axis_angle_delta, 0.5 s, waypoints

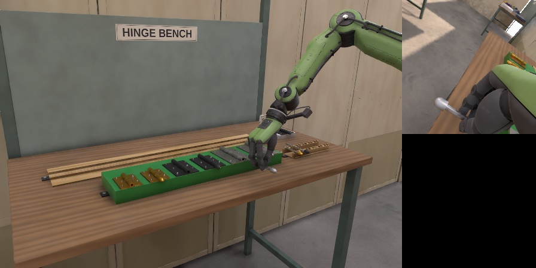R 513 -347 63, 1 6 -100, 93 37 3, 3, tips 15 38 125, 24 56 126, 6 56 125, -10 43 56. Base. Camera 891 487 431, -21 -93 -29, -98 21 2

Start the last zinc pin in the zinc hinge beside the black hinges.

position: 0.0 0.0 -0.8; rotation: -0.28 0.96 0.08 4.3; gripper: 0.0; thumb: 0.1 1.2 -0.4; index: -0.1 -0.6 -0.3; middle: -0.1 -0.6 -0.3; ring: 0.0 -0.1 0.1
base: 0.0 0.0 0.0
